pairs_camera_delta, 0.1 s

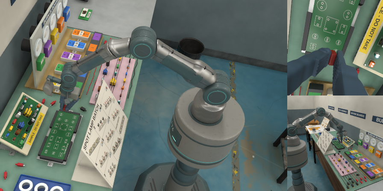R -398 56 1808, -28 64 72, -95 -29 -11, 10. Base. Camera 1523, 15 -67 -73

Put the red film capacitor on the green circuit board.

position x=-20 y=+38 z=-38 rotation rx=-0.2 ry=-0.3 rz=+0.1 grip=-3 | base forward=+0 left=+0 turn_left=+0.0
